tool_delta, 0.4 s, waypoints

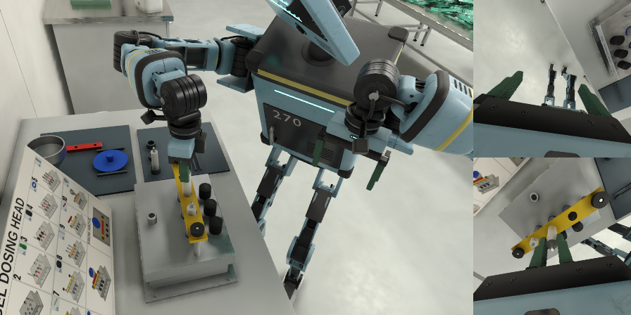R -70 574 596, 1 100 -1, 10 1 99, 20. L 267 490 542, 1 100 1, -86 0 52, 110. Base. Camera 1612, 6 65 75, 100 -8 0

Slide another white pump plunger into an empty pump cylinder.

R501500505500500500492 L500500500 B500500500
